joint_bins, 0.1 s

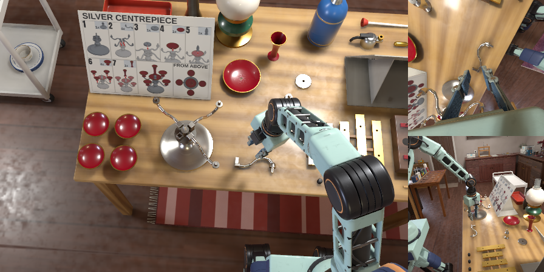R joints -33 22 -12 118 17 39 66, 416 196 137, 1 12 -99, -84 -54 -7, 34. Torso joints 340. Base. Camera -19 340 1381, 35 1 -94, 5 -100 1

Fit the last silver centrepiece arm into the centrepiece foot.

136 132 129 128 137 129 125 64 128 128 128 128
